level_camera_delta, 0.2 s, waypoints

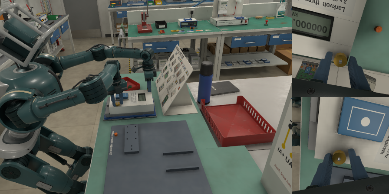R -179 618 1003, 0 100 0, 88 0 48, 31. L -10 617 1153, 0 100 0, -7 0 100, 31. Base. Camera 710, -2 51 86, 100 5 0

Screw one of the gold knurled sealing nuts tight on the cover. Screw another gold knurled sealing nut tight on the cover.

R500500500500466500500 L500500500501467500500 B500500500
